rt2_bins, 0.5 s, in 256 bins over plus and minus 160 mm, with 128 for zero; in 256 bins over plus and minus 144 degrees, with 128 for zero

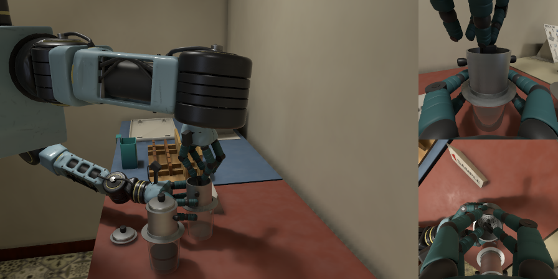R 362 -274 171, 17 2 -99, 12 -99 0, 17, tips 18 -17 131, 19 16 131, -19 16 131, -19 -16 131. L 343 -272 90, 43 -90 -4, -90 -43 0, 55, tips 19 36 131, 19 -36 131, -19 -39 131, -19 41 131. Base. Camera -188 -780 498, 71 63 -32, 66 -75 0

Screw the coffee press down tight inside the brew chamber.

0 126 132 120 128 128 143 255 128 133 129 128 125 129 128 125 129 128 125 129 128 128 128 128 128 128 162 128 128 128 128 128 128 128 128 128 128 128 128 128 128 128
